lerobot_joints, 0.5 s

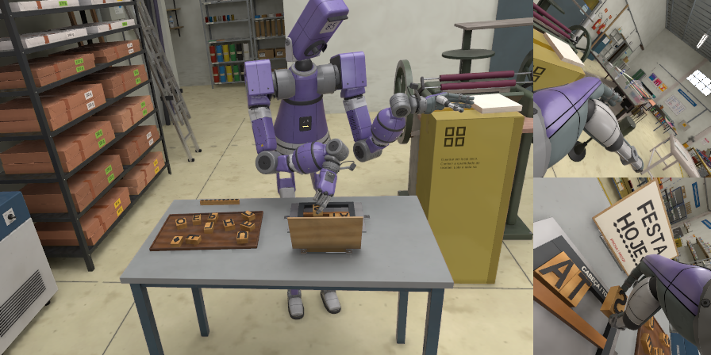R joints 46 3 -56 100 -25 -115 45, 424 -40 77, -11 -45 -89, 98 -22 0, 28, tips 15 16 124, 15 75 125, 6 45 63, -10 43 55. L joints 35 7 20 132 118 79 -68, 389 510 387, 71 69 -14, 69 -72 -6, 96, tips 15 12 123, 21 -106 124, 4 -106 125, -13 -107 122. Torso joints 466. Base. Camera 1723 -324 820, -91 7 -42, 12 99 -9
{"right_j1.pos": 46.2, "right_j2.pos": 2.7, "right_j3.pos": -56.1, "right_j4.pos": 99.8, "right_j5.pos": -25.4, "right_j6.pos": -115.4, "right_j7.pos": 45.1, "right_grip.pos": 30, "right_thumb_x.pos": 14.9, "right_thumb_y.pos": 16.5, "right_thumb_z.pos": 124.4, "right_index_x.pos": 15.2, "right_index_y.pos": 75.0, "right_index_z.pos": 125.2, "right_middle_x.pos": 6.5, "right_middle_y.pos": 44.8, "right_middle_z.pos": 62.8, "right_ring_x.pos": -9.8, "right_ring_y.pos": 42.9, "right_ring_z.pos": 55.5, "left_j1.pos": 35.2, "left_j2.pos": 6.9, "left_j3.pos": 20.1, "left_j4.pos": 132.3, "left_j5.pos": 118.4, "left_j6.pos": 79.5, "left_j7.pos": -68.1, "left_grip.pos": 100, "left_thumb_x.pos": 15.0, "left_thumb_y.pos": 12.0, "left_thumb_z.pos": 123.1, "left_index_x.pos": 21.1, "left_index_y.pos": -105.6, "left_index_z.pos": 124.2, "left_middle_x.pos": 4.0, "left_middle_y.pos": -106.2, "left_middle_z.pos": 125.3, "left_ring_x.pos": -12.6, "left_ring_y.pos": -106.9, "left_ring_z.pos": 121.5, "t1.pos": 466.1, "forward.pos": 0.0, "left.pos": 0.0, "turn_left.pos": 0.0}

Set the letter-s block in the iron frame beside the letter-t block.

{"right_j1.pos": 44.7, "right_j2.pos": -1.3, "right_j3.pos": -57.0, "right_j4.pos": 95.2, "right_j5.pos": -28.6, "right_j6.pos": -114.6, "right_j7.pos": 47.8, "right_grip.pos": 14, "right_thumb_x.pos": 15.4, "right_thumb_y.pos": 30.5, "right_thumb_z.pos": 122.4, "right_index_x.pos": 16.5, "right_index_y.pos": 61.7, "right_index_z.pos": 122.6, "right_middle_x.pos": 6.5, "right_middle_y.pos": 44.9, "right_middle_z.pos": 62.8, "right_ring_x.pos": -9.8, "right_ring_y.pos": 42.9, "right_ring_z.pos": 55.4, "left_j1.pos": 35.1, "left_j2.pos": 6.9, "left_j3.pos": 20.1, "left_j4.pos": 132.3, "left_j5.pos": 118.5, "left_j6.pos": 79.4, "left_j7.pos": -68.0, "left_grip.pos": 100, "left_thumb_x.pos": 15.0, "left_thumb_y.pos": 11.9, "left_thumb_z.pos": 123.1, "left_index_x.pos": 21.1, "left_index_y.pos": -105.6, "left_index_z.pos": 124.2, "left_middle_x.pos": 4.0, "left_middle_y.pos": -106.2, "left_middle_z.pos": 125.3, "left_ring_x.pos": -12.6, "left_ring_y.pos": -106.9, "left_ring_z.pos": 121.5, "t1.pos": 466.0, "forward.pos": 0.1, "left.pos": 0.1, "turn_left.pos": 0.0}
